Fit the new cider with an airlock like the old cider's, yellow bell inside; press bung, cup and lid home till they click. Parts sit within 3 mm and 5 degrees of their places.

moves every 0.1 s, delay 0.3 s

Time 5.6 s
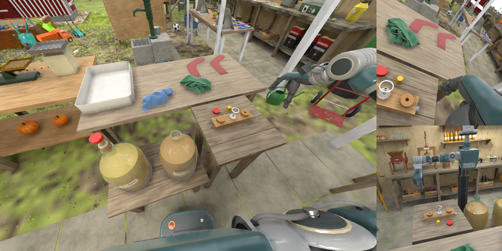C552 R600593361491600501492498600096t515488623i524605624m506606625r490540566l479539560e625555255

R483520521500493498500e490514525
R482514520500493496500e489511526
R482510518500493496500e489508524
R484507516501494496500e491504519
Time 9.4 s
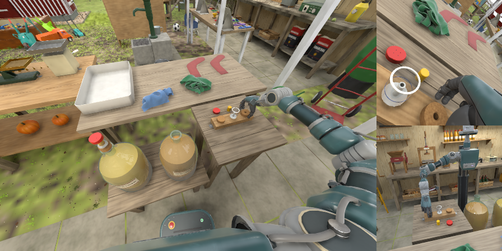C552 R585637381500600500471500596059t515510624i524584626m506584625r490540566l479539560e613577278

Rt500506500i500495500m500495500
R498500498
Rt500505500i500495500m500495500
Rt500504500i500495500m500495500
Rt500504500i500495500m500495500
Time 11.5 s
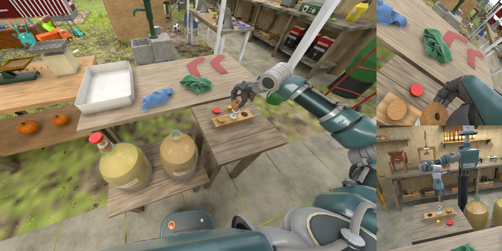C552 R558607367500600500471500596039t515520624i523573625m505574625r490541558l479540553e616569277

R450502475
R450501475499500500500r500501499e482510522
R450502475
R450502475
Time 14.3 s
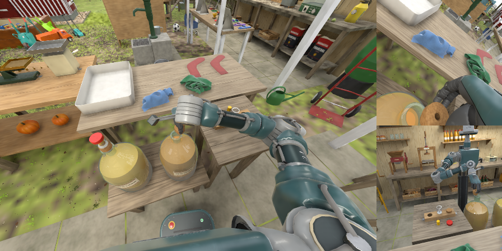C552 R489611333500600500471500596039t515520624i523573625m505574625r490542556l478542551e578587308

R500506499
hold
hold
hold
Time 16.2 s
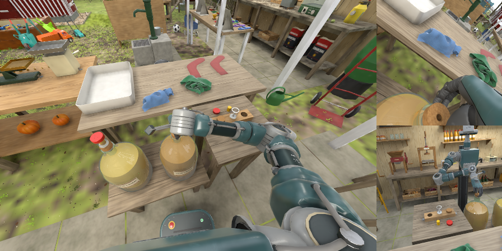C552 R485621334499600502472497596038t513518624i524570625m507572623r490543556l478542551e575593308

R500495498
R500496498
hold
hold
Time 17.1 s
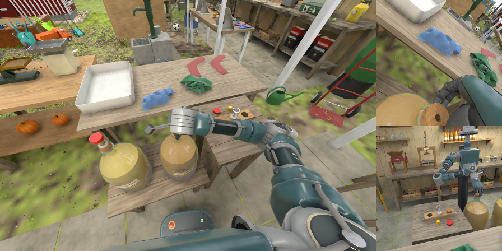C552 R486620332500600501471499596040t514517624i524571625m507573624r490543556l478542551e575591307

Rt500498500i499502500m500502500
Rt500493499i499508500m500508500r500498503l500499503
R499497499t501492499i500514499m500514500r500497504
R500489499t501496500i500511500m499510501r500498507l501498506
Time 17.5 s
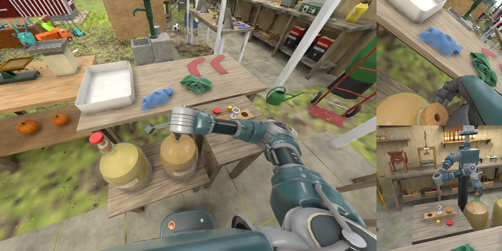C552 R486619332500600500471500596045t514514625i524574625m507575625r490543556l478542551e575591308

R502481501t501500500i500503500m499503500
R515479507m499497500r500500504l500500503
R530483514t500502500i500497500m500496500r500500502l500500502
R542491520r500500502l500500502
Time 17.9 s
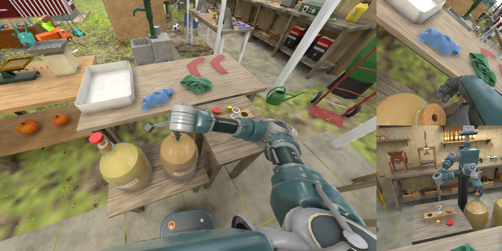C552 R486616332500600500471500596064t515508624i524586625m507588625r490540562l479540555e575590308

R546499522r500500502
R547503523e543487474
R546504523e540485473
R546503523
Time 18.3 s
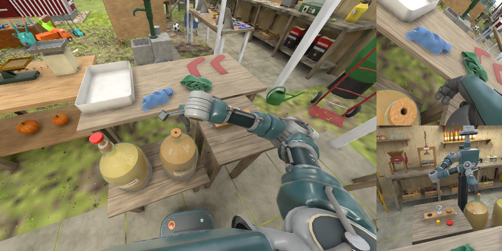C552 R500611339500600500471500596059t515510624i524583625m506584625r490540565l478539559e585586305

R546503523
R546503523
R547504523501500501500
R547503523
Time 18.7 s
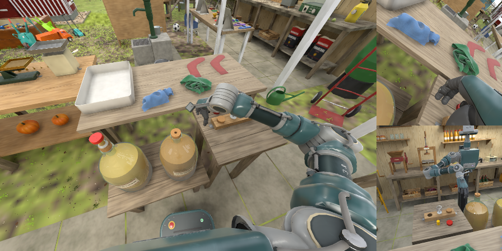C552 R519613350500600500471500596058t515510624i524583625m506584625r490540566l478539559e601580294

R547503523
R546502523
R546502523
R544502522
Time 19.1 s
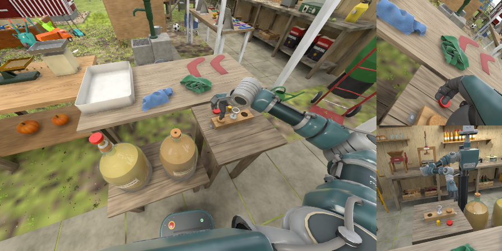C552 R539615360500600500471500596058t515510624i524583625m506584625r490540566l478539559e610575284

R540503520
R531502515
R520501510e501496500
R509500504
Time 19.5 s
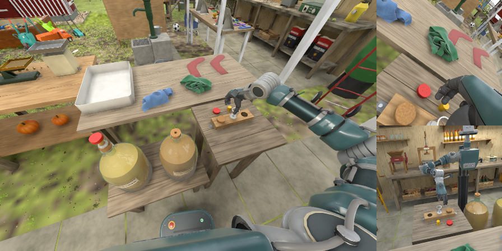C552 R558616370500600500471500596058t515510624i524583625m506584625r490540566l478539559e614572279

hold
R499499499
hold
R499501499t500503500i500497500m500497500
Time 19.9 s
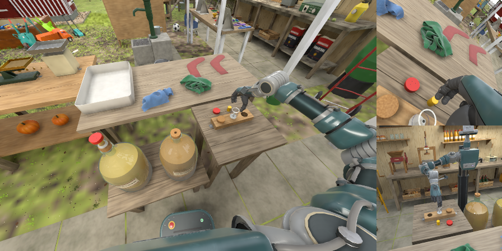C552 R566617374500600500471500596058t515510624i524583625m506584625r490540566l478539559e615571279

R499507499t500505500m500498500
R499515500t501517499i499492500m500492499r500500498l501500499
R500521500t500504500i500498500m500498500r500499500l501500500
R500524500t500497500i500501500r500500501l500500501
R500522499m500503500r500500501
R499517499
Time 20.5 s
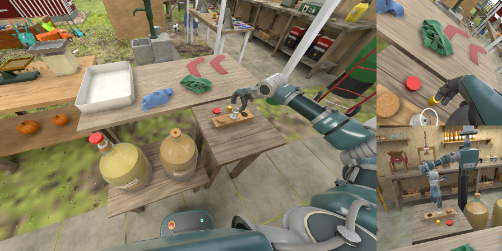C552 R566620375500600500471500596049t515516624i524580625m506580625r490540566l479539559e615572279

R499509499m500501500
hold
hold
hold
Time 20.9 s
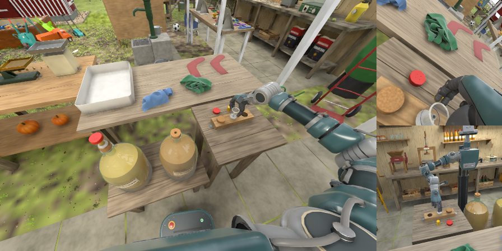C552 R566630375500600500471500596051t515514624i524580625m506580625r490540566l478539560e614575279

hold
hold
R499498498
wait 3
R499501499t500505500i500495500m500495500
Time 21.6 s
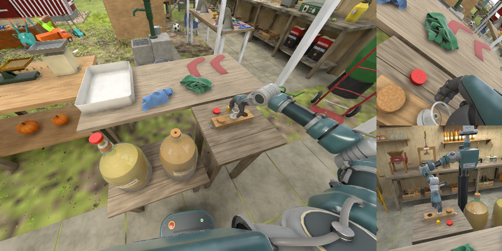C552 R566630375500600500471500596052t515513624i524580625m506581625r490540566l478539560e614575278

R499502499
Rt500505500i500495500m500495500
Rt500504500i500495500m500495500
Rt500504500i500495500m500495500
Ri500495500m500495500
Rt500503500i500495500m500495500
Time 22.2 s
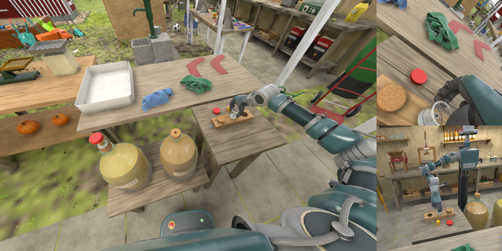C552 R566631375500600500471500596043t515518624i524576625m506576625r490540566l478539560e614575278

R499498499t500507499i500497499m500497499
R499490499t502527493i499489497m500489496r500500497l501500498
R499480499t505543483i498481494m499481492
R498466498t506547478i497477492m499478490r500500497l501500497
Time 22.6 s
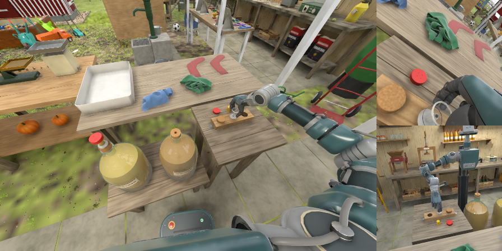C552 R566631375500600500471500596036t515520624i524570626m506570625r490540566l478539560e614575278

R496456497t506546478i496475491m499476489r500500497
R490452494i496474491m499475489r500500497l500500498
R482454490r500500497l500500498
R472461484r500500497l500500498
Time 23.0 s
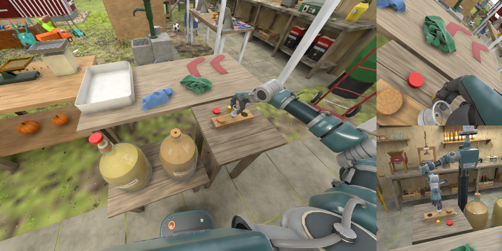C552 R566623374500600500471500596031t515524624i524570625m506570625r490540563l479539558e614573278

R463469480e497493508
R457478477m502477490r500501497l500501498
R455486475
R454492474
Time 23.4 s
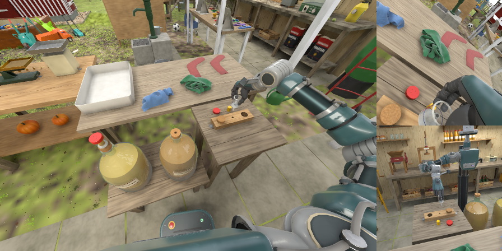C552 R560605371500600500471500596031t516524624i523570625m504569625r490540560l479540555e614569280

R453496474t504546477r499501499l500501498
R452498474
R453500474499500499500
R453500474m498476489r500501499
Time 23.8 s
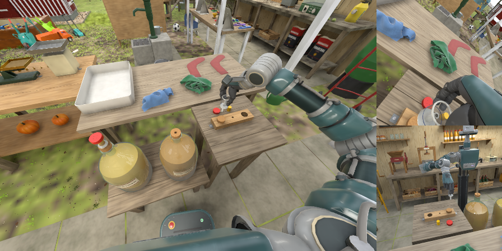C552 R542598361500600501471500596031t516523624i523570625m507570625r490541557l479541553e612569285

R453500474e475506525
R453501474e473505525
R453500475
R455500476
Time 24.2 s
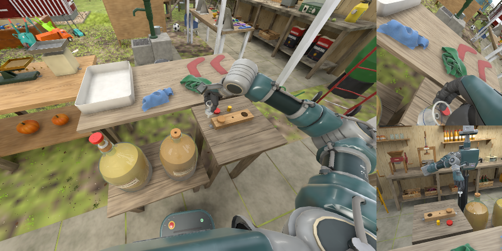C552 R522597350501600500471500596031t515524624i523569625m506570625r490542557l478541551e603573295

R459500477
R469500482
R479500487
R489500493
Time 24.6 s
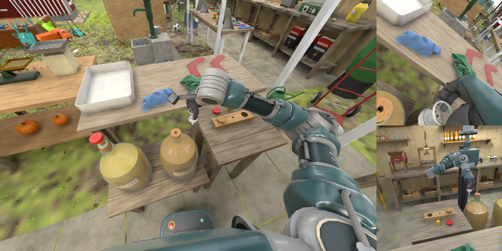C552 R503597340500600500471500596031t515524624i523570625m504570625r490542556l478541551e589575306

R496500497
hold
hold
hold
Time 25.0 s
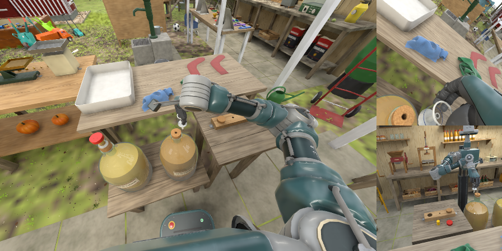C552 R494597334500600500471500596031t515524624i523570625m504570625r490542556l478541551e580577311

hold
hold
R499500499
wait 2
R489501496
R480503494
R478508493
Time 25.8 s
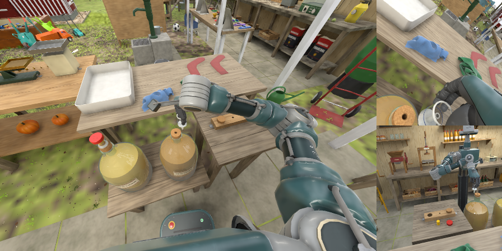C552 R494598334500600500471500596031t515524624i523570625m504570625r490542556l478541551e580577311

R484511495499500500500
R492512496
R497510498500500500500
hold
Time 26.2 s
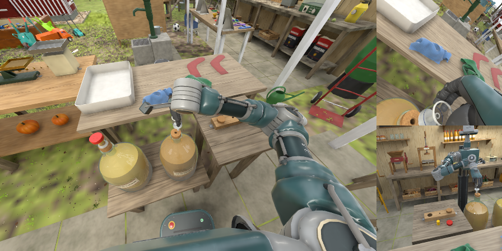C552 R488599333500600500471500596031t515524624i523570625m504570625r490542556l478541551e575578313

R499502499t504546478m501476489r500501500
R499500499
hold
R499500499t507549474i498472489m501473487
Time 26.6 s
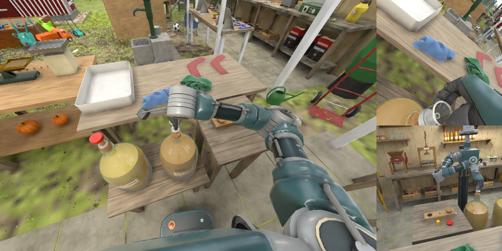C552 R486603332500600499471501596031t515524624i523570625m504570625r490542556l478541551e573581313

R499507499t508551472i497470489m501472486
R499514499t509552470i496470488m501471485
R500518499e505504496
R500517499e505505496
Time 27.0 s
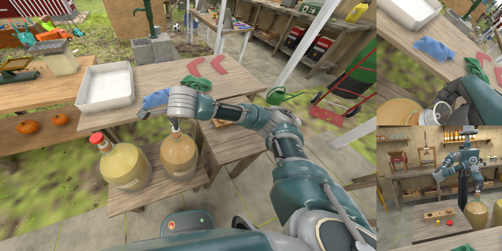C552 R486604332500600499471501596030t512524624i524569625m504570625r490543556l478541551e573581313

R500517499e504507495
R500521499t510553470m501473487
R500521499
hold
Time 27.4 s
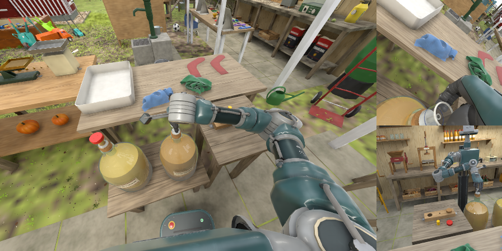C552 R486609332500600500471500596031t513523624i517570625m503569625r490543556l478541551e574582312

Ri501472489m497475489
hold
R500515497
R499510497
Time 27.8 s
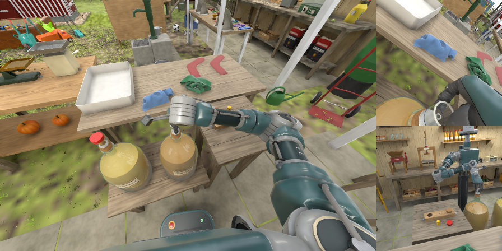C552 R486611334499600501471499596031t516521624i519567624m509568623r490543556l478541551e574584312

R499504497
R499499497
R499496497
R499495497
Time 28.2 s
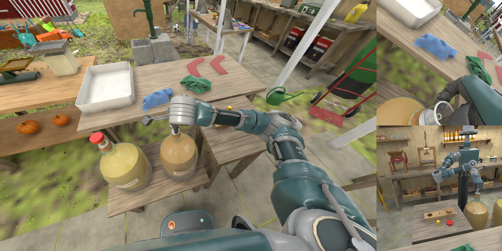C552 R486610333499600501471499596031t516521624i521567625m510568623r490543556l478541551e574584312

hold
hold
R499497497t503532490i500485496m497486495
Rt500499500i500499500m500499500
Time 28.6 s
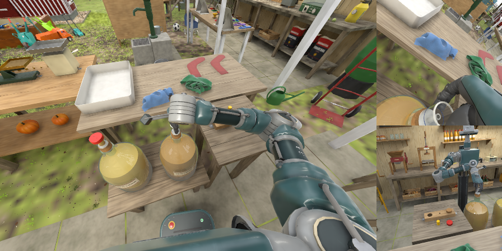C552 R486610332500600499471501596032t516521624i521567625m510568624r490543556l478541551e574583311

R499498498i500501500m501500500
Rt500498500i499501500m501501500
R498498498t500499499i499501499m501501499
R498496498t500498499i499502499m501501499
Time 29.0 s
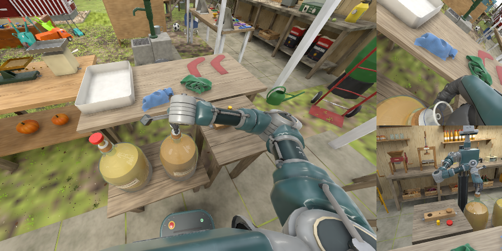C552 R486610332500600500471500596033t516521624i521569625m509569624r490543556l478541551e575583311

R499488498t500493500i500508500m500507500r500499502l500499501
R499478499i501510501m499508501r500498506l501498505
R500464500t500496501i502507501m499505501r500499505
R502454502t499500500i502502500m498502500r500499503l500499503e499466511
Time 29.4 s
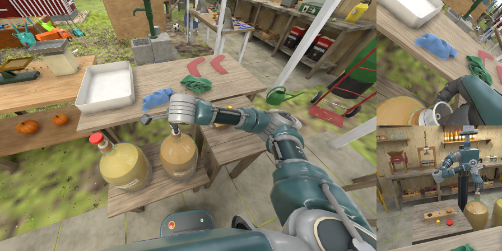C552 R486609332500600499471501596038t516518624i521571625m510572624r490543556l478541551e574583312

R511453508m498500500r500500502l500500502e512460506
R522461517r500500502e523469497
R533480525t500501500r500500502e534487487
R539499530500499500500r500500502l500500502
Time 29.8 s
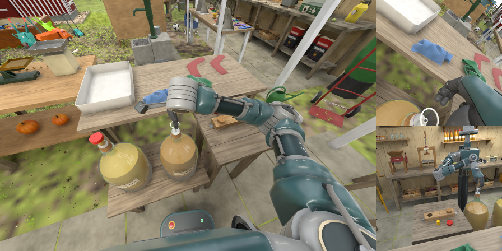C552 R487595332500600499471501596052t515513624i523580626m508579625r490541561l479539556e573575315

R541513532r500500502
R540519531
R538524530501500500500r500499501l501500501e529515475
R537525529r500499501
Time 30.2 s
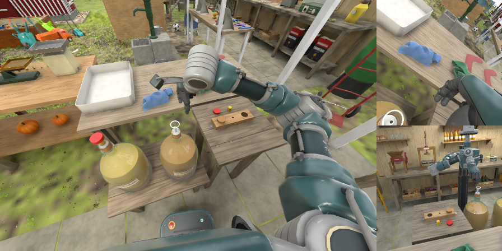C552 R499586343500600499471501596050t515514624i524579625m507579625r490541564l478539557e585567311

R538526529
R538525529501500500500
R538526529
R538526529501499500500
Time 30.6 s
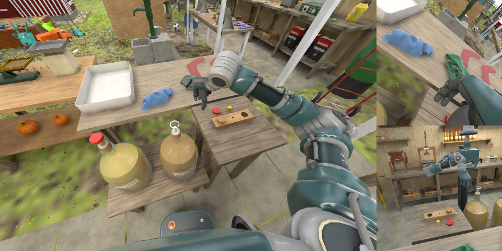C552 R516596356500600499470501595050t515514624i524579625m507579625r490540566l479539559e597572301

R538525529
R537525529
R537525529
R538525529501500500500
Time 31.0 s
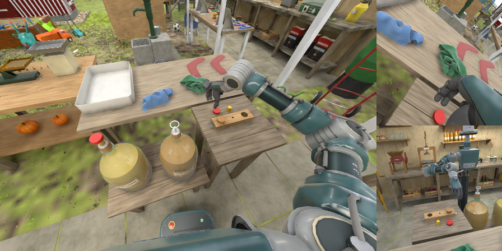C552 R532607369500600499469501595050t515514624i524579625m507579625r490540566l479539559e603574294

R538525529
R537525528e496504503
R535525526501500500500e494503506
R531524524e491506507
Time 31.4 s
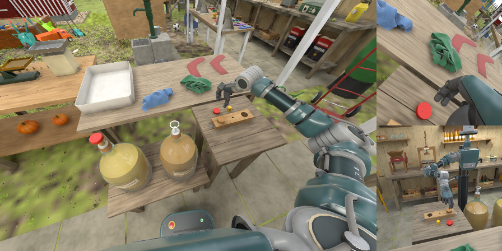C552 R548618382500600499468501595050t515514624i524579625m507579625r490540566l479539559e604577292

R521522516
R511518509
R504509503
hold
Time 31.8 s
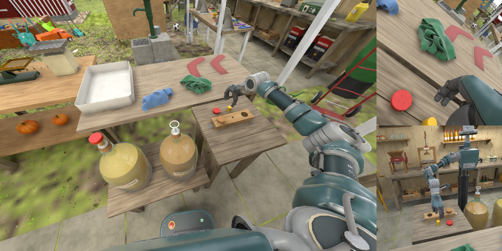C552 R563629394500600499468501595050t515514624i524579625m507579625r490540566l479539559e602578294

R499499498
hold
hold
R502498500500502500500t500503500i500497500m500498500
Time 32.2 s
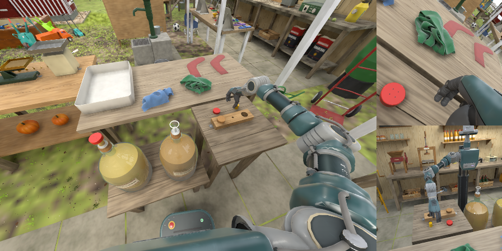C552 R566634397500600500468500595050t515514624i524579625m507579625r490540566l479539559e600580295

R506498502500505500500t500505500i500495500m500495500
R511498503501510500500i500495500
R514498504501513500500t500504500i500496500m500495500
R517497505500514500500t500503500m500499500
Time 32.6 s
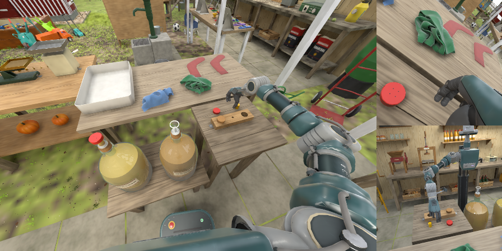C552 R567634397500600500469500595049t515515624i524579625m507579625r490540566l479539559e600580295

R519497506500515500500t501517497i499491498m499492498r500500498l500500499
R517497506500515500500t500500501i500499500m499500500r500500501l500500501
R515498505500513500500t501511498i500494499m500493499r500500499l500500499
R511498503500510499500t499493501i501504501m500503501r500500501l500500501
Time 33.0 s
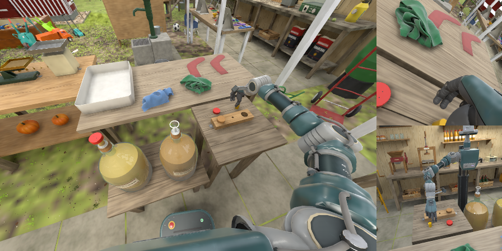C552 R573633399500600500485500599038t515520624i524573625m507573625r490540566l479539559e600580295

R507499502500507499500
R503499500
hold
hold
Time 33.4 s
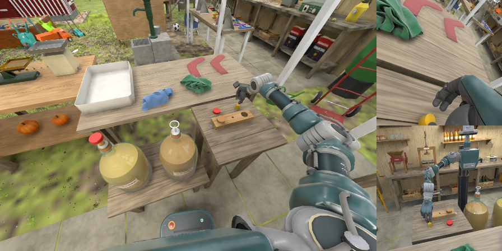C552 R579633402500600500504500600025t516529623i524568625m506569624r490540565l479539559e599579296

hold
hold
R500508500
R500517500
R500521500
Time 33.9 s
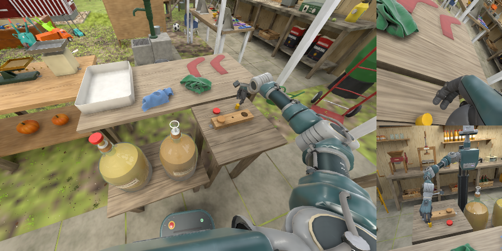C552 R580633402500600500507500600036t515522624i524572625m506573625r490540566l479539560e599579296

R500517500
R499510499
hold
hold
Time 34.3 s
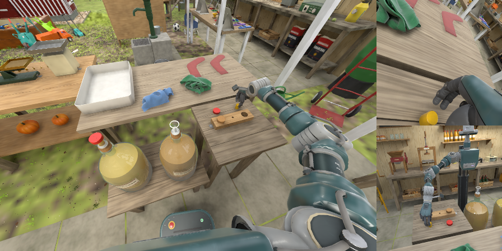C552 R581640402500600500507500600036t515522624i524572625m506573625r490540566l479539560e597581296

hold
hold
hold
R499498499
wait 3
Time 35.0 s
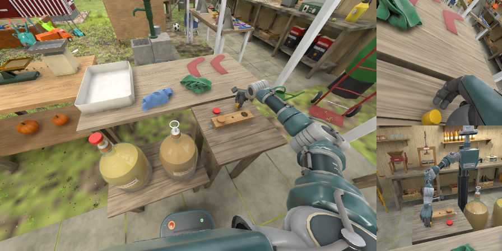C552 R581642403500600500507500600036t515522624i524572625m506573625r490540566l479539560e597583297

R499500498t500505500i500495500m500496500
R499501498
Rt500505500i500495500m500496500
Rt500504500i500495500m500496500
Rt500504500i500495500m500496500
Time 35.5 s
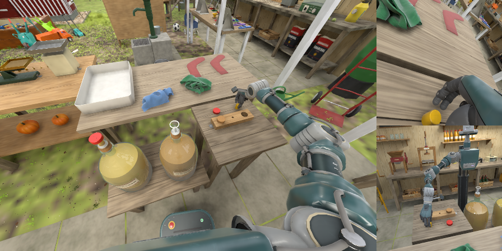C552 R581642402500600500507500600032t515524624i524570625m506571625r490540566l479539560e597583297

Ri500495500m500496500
Rt500504500i500494500m500496500
R499497498t500499500i499500500m500496500
R498490498m500496500
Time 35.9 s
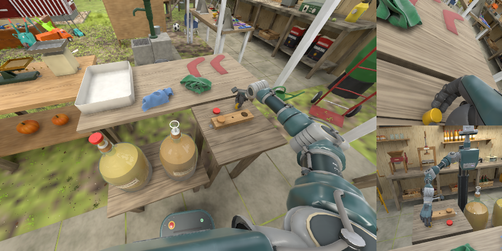C552 R581642402500600500507500600021t515529624i524564626m506566625r490540566l479539560e597583297

R495480496m500496500
R485473489500499500500t501505499i500496499m501500500
R473470480500497500500t501510498i500494499m500499499r500500498l500500498e513489492
R465473473500496500500t501509498r500500497e514490490
